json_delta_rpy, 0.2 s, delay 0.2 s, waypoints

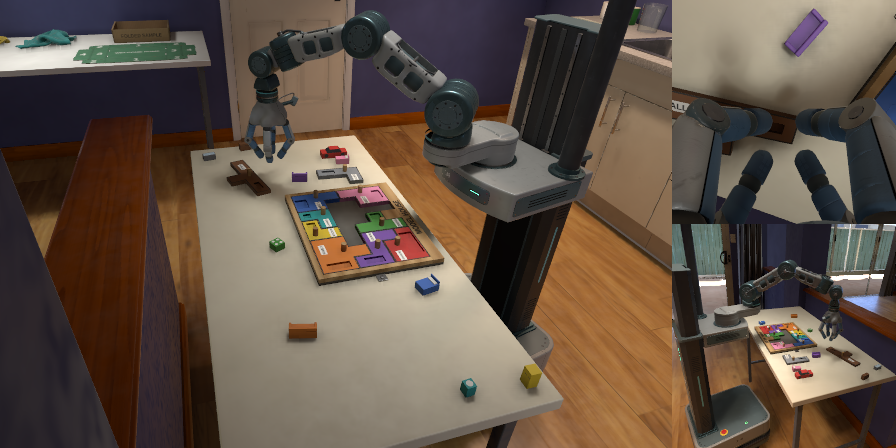R 548 -361 114, 0 1 -100, 46 89 1, 36, tips 0 -28 158, 27 0 157, 0 28 157, -28 0 157. Base. Camera 991 853 729, -40 -73 -56, -88 47 3

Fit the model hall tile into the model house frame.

{"arm": {"position": {"x": 39.6, "y": -71.1, "z": -26.1}, "rotation": {"roll": -0.4, "pitch": -0.1, "yaw": 0.4}, "thumb": {"thumb_x": 0.0, "thumb_y": 0.3, "thumb_z": -0.6}, "index": {"index_x": 1.1, "index_y": 0.0, "index_z": -0.1}, "middle": {"middle_x": 0.0, "middle_y": 0.5, "middle_z": -0.2}, "ring": {"ring_x": -0.1, "ring_y": 0.0, "ring_z": 0.0}}, "base": {"forward": 0.1, "left": 0.0, "turn_left": 0.0}}
